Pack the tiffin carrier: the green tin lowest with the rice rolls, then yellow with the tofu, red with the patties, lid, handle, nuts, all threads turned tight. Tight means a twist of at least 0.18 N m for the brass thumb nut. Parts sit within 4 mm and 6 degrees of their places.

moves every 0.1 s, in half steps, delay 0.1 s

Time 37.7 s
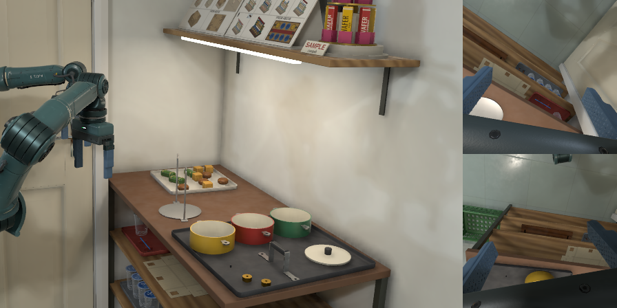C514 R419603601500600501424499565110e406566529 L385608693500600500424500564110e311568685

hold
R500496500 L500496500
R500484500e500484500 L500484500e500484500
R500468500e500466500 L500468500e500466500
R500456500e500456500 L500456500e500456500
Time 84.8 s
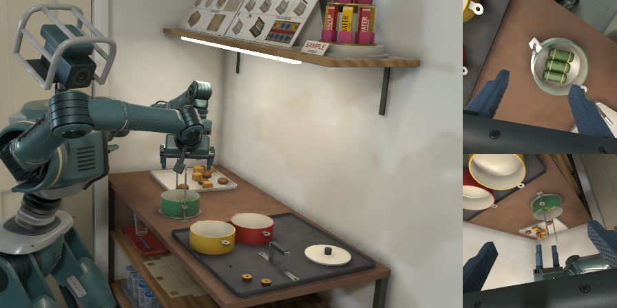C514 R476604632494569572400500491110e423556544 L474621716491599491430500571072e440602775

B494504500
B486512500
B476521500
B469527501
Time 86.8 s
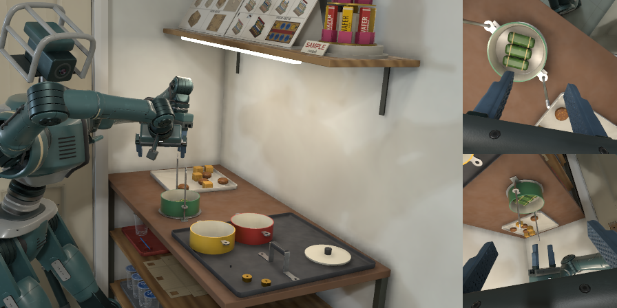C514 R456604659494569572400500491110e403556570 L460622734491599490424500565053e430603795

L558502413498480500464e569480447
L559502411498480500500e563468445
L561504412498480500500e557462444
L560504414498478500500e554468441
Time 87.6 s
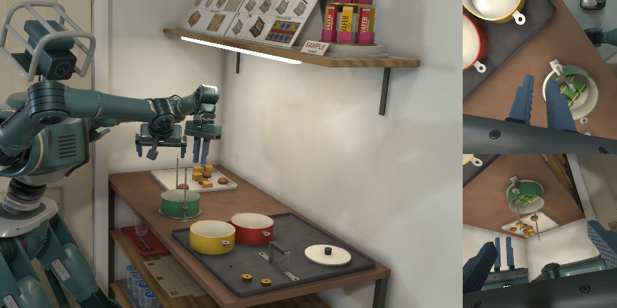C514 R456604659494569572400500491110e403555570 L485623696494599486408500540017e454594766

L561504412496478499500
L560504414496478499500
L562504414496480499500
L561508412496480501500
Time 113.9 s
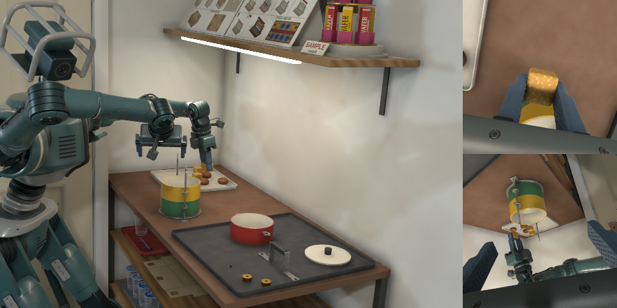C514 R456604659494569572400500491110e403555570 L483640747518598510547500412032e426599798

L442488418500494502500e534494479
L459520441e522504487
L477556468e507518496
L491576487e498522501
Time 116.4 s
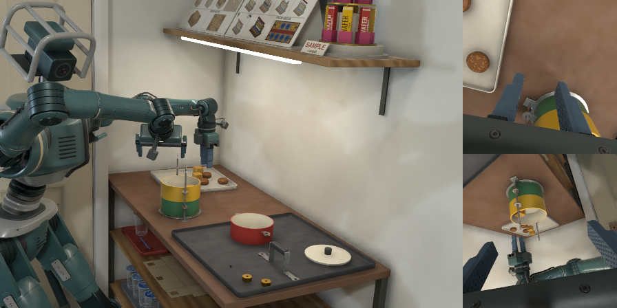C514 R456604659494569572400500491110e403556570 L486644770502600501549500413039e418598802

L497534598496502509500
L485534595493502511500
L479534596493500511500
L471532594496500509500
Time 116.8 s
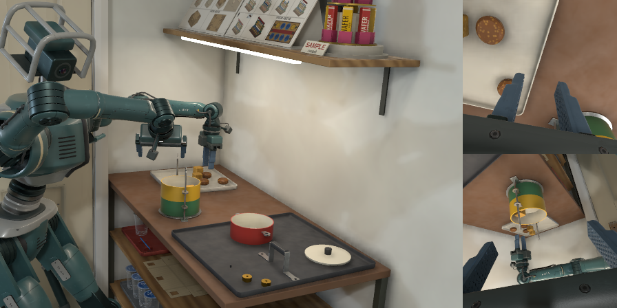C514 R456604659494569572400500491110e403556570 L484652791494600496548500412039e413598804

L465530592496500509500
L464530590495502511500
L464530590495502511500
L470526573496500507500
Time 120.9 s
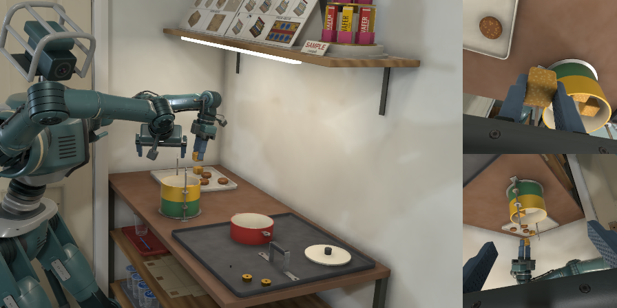C514 R456604659494569572400500491110e403555570 L475632758483598491549501413031e422596800

L459452414
L455452415
L453456414
L452466416500498502500e535488474
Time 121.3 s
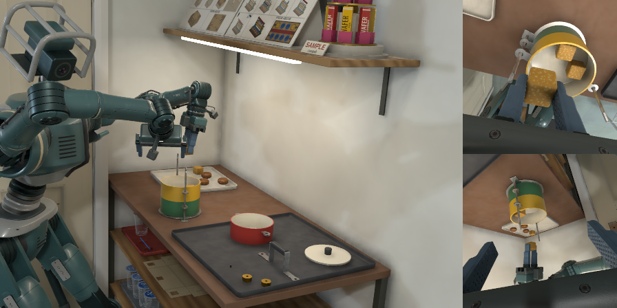C514 R456604659494569572400500491110e403555570 L466622740483598491549500413031e429595796

L459504424e526494479
L466548438
L480582464
L493600488
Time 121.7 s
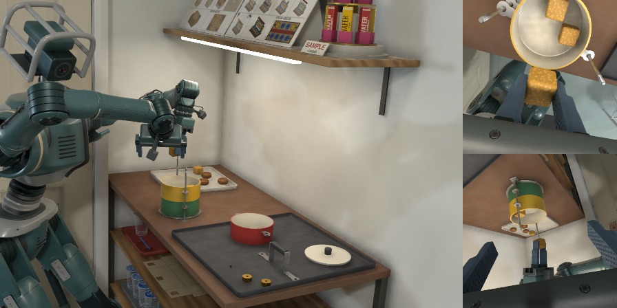C514 R456604658494569572400500491110e403555570 L458626725483598491549501413031e433596793

L500598500
L500592502
L500582500498500500500
L500572500
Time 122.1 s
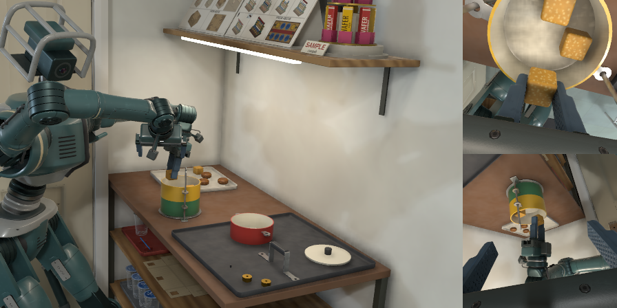C514 R456604659494569572400500491110e403555570 L457647724482598491550501413031e430602795

L500556500
L500540500500500500510
L500522500500500500508
hold
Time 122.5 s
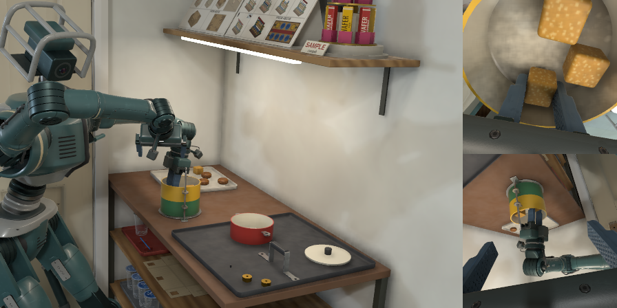C514 R456604659494569572400500491110e403555570 L457658724482598490549500413039e430605795

hold
hold
hold
L500470500
L500438500500500500504
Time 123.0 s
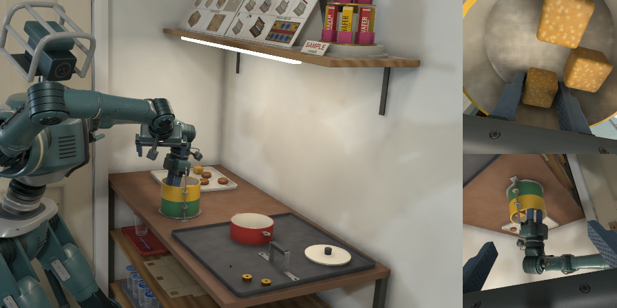C514 R456604659494569572400500491110e403555570 L457658724482598490550500413039e430604795

L500412500
L501400502
L504396507502502500500e511466497
L509398515500506500500
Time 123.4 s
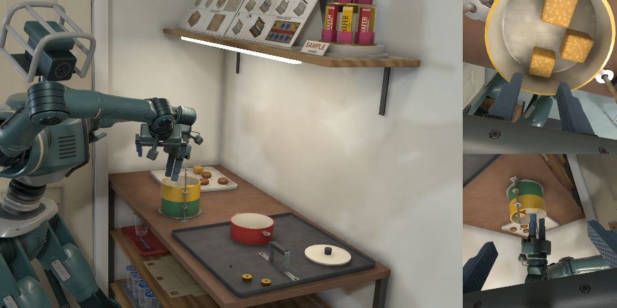C514 R456604659494569572400500491110e403555570 L457638725483598490549500413043e431598794

L516410537500514498500
L526432562500524498500
L535466583500532498500
L541494594501536496500
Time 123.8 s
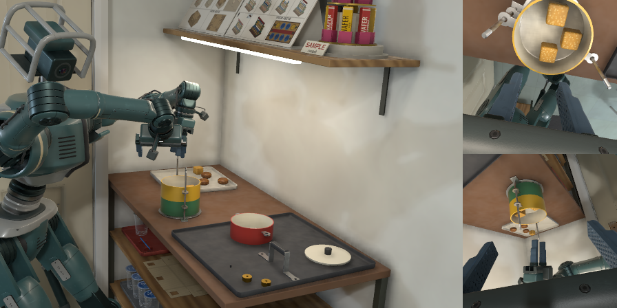C514 R456604659494569572400500491110e403556570 L462621734483598492538499407043e429594796

L542514599501536496500
L542524599501536496500
L540528598501536496500
L537528600501538496500
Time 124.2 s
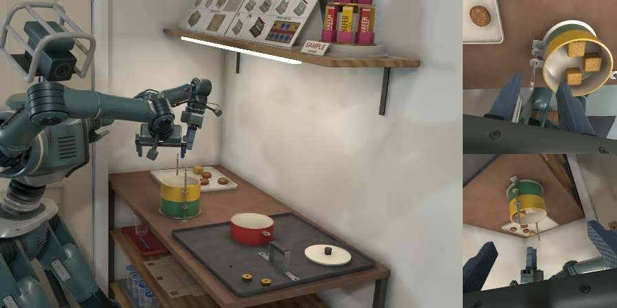C514 R456604659494569572400500491110e403556570 L471624755484599497512499401043e422595800

L531528602502538499500
L526530603502538499500
L522530604502538499500
L516528603502538499500
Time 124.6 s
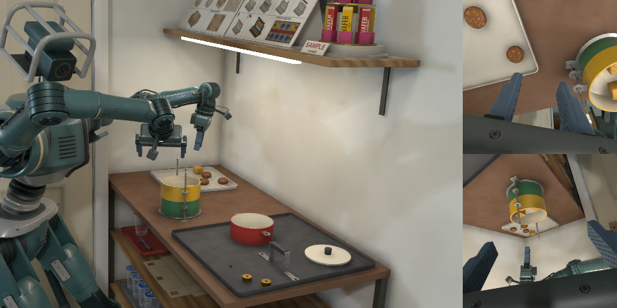C514 R456604659494569572400500491110e403556570 L477630777485599502484499401043e418596803

L510528603502538499500
L504528604502538499500
L499528607502538499500
L493526605502538500500
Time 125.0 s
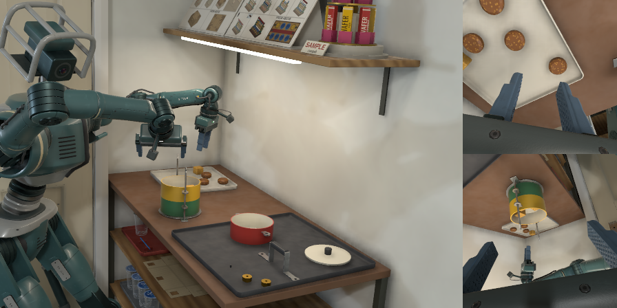C514 R456604659494569572400500491110e403556570 L479636800486599507458501409043e412596805

L489526604501538502500
L485526603501538502500
L485528603502538500500
L485528603504536501500
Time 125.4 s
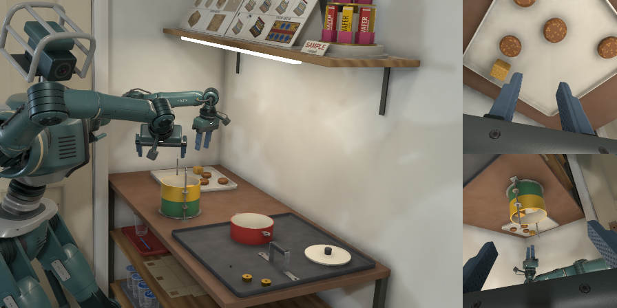C514 R456604659494569572400500491110e403556570 L476641822487599511434500424043e409595806

L486536593503532503500
L487548577501528502500
L491556553501520502500
L496558532502512500500
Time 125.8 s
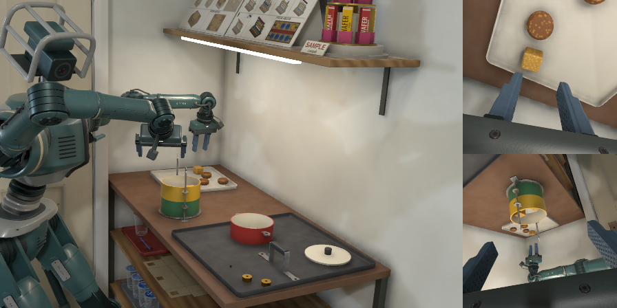C514 R456604659494569572400500491110e403556570 L473650841488598515420500441043e409597806

L499556514
L499550506500504500500
L500530500500502500500
hold
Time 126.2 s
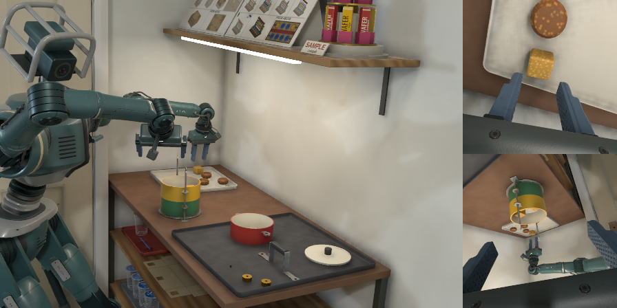C514 R456604659494569572400500491110e403556570 L472661844488598516417500444043e410598805

hold
hold
L501522502500498500500
L501544504
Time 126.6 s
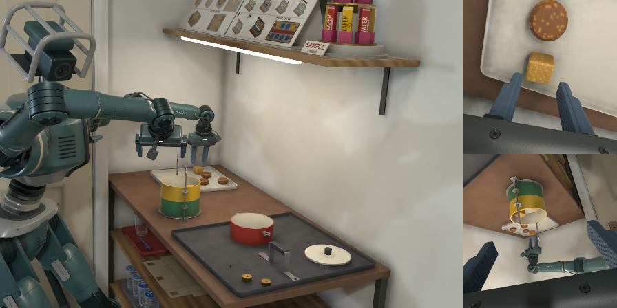C514 R456604659494569572400500491110e403555570 L473662844489598517417500444043e411599805

L500552502
L498544500
L500526498
L500508500
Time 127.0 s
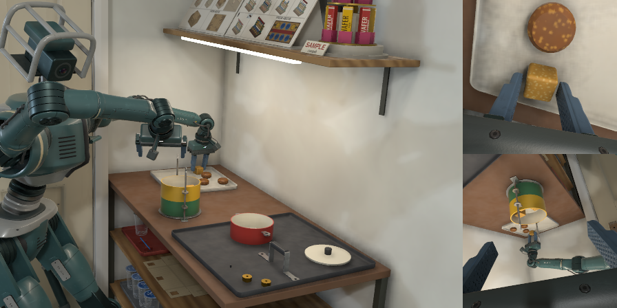C514 R456604659494569572400500491110e403556570 L473672844488598517417500444043e413601804

hold
L500500502500500500497
L500500502500500500496
hold
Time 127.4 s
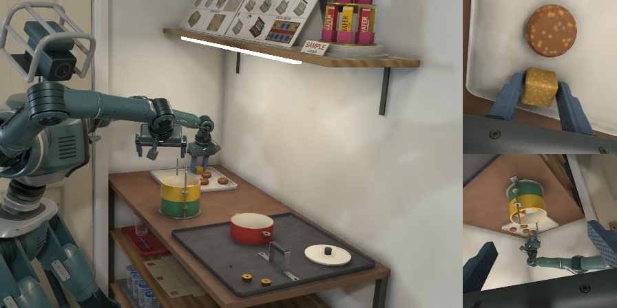C514 R456604659494569572400500491110e403556570 L473672845488598517417500444039e413601804

L500500500500500500497
hold
L500500500500500500497
hold
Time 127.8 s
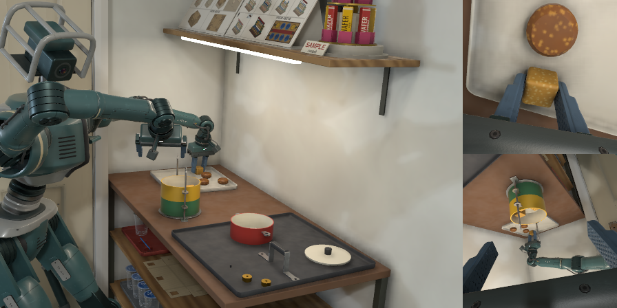C514 R456604659494569572400500491110e403556570 L473672845489598517417500444034e413601804

hold
hold
L500500500500500500497
L500500500500500500496
hold
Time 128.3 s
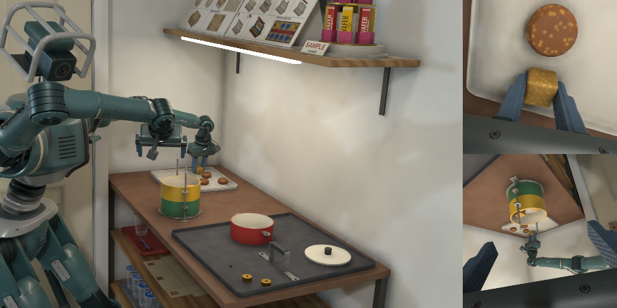C514 R456604659494569572400500491110e403556570 L473672845489598517417500444031e413601804

hold
L500470498
L502442492
L508434461
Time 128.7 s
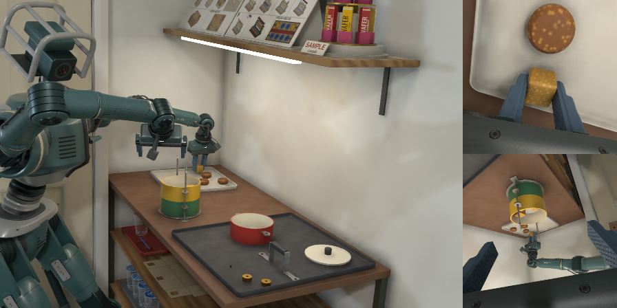C514 R456604659494569572400500491110e403556570 L473666844489598517417500444030e411599805

L516446428
L520452410500502500500
L521456406
L519458404500502500500
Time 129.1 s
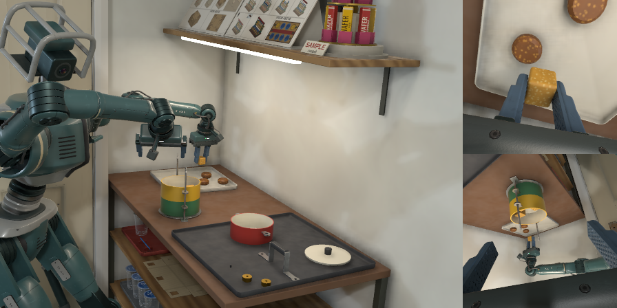C514 R456604659494569572400500491110e403556570 L476655826489598517417501444030e408597806

L519458404
L517458405498502501500
L513456404498502501500
L507456403500502500500
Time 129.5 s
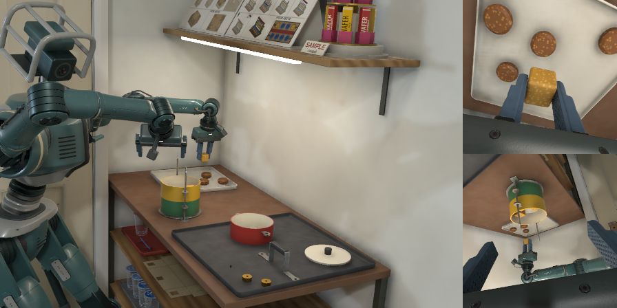C514 R456604659494569572400500491110e403556570 L480646805489598517416500446030e411597805

L503456404500502500500
L497456404
L490456407500502502500
L484458412
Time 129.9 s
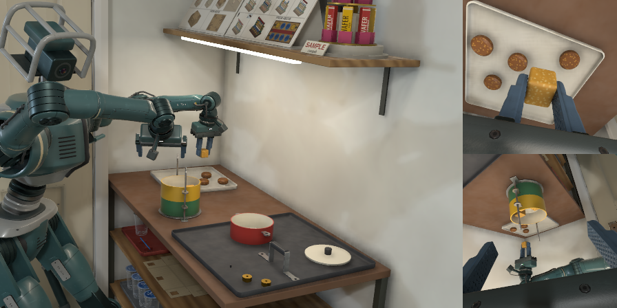C514 R456604659494569572400500491110e403555570 L479636785490598518415501447030e417598803

L482462422498502500500e523492491
Re500500500 L479464425498502500500e518474492
Re500502500 L474462420500502502500e519462490
L468460418500502502500e520458486
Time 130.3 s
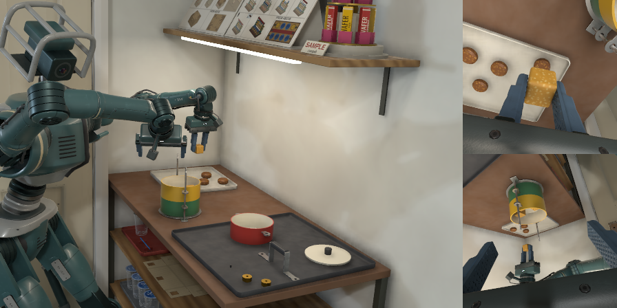C514 R456604659494569572400500491110e403556570 L474628768490598517415500448030e421593801

L465458415e520456486
L462458412500502500500e525456481
L460462410e533462475
L461484414e533476475
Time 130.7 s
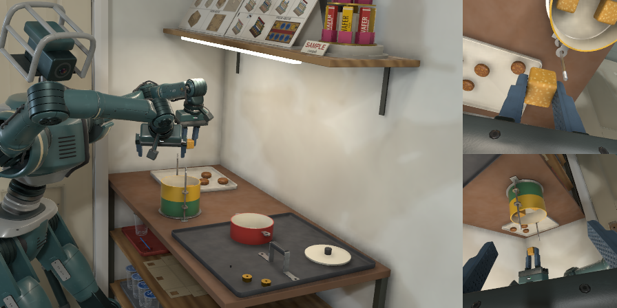C514 R456604659494569572400500491110e403555570 L466620749490598518414501449030e427584796

L468524428498502501500
L478564447
L490592473
L496600493
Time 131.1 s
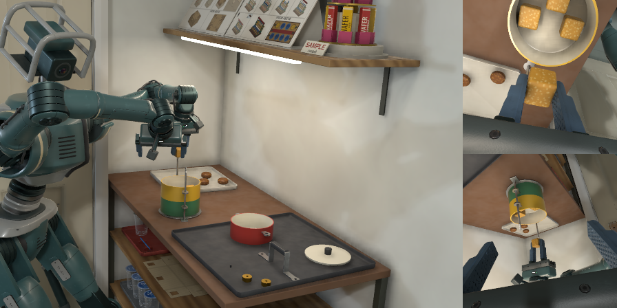C514 R456604659494569572400500491110e403556570 L461631737490598518413500450030e431586793

L498596500
L500586500
L500578500
L500568500e502512499
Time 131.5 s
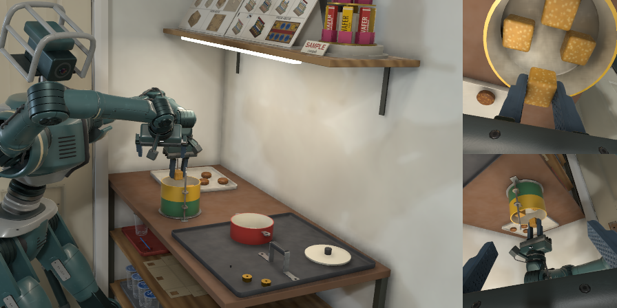C514 R456604659494569572400500491110e403555570 L461650737490598517413500450030e431592794

L500550500
L502532500500500498509
L500516500
hold
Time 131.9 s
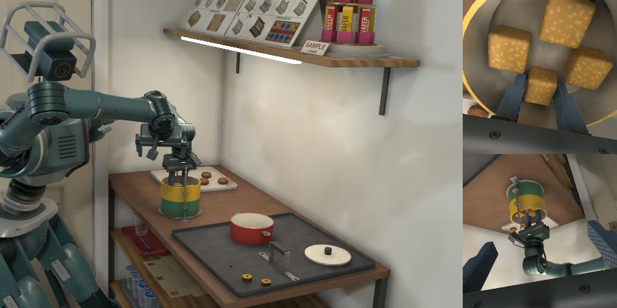C514 R456604659494569572400500491110e403555570 L461658738490598518413500450039e432593794

L500500500
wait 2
L500470500
L500438498500500500478
L507416496
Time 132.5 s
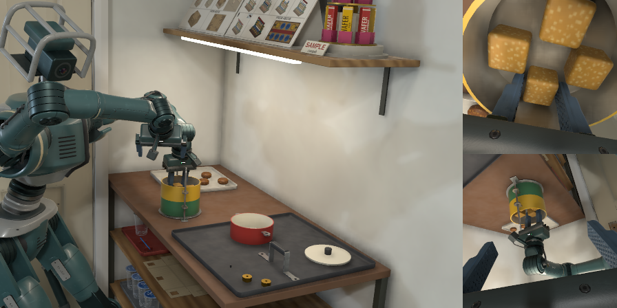C514 R456604659494569572400500491110e403555570 L461654737490598518413501450039e432592794

L516408492499496498500
L543424475495490495500
L569452461494486490500e540476462
L586488451495482488500e548482454
